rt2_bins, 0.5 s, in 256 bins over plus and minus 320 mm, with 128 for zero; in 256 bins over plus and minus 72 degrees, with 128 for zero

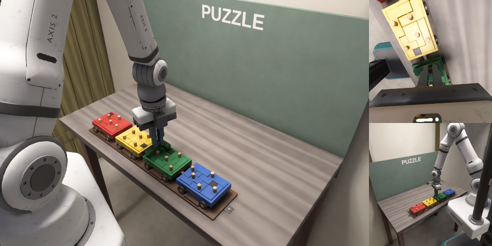R 378 180 74, -1 0 -100, 100 -2 -1, 8. Base. Camera 115 -399 589, 43 69 -58, 84 -55 -3

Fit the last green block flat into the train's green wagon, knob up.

0 128 128 123 128 128 128 255 128 128 128
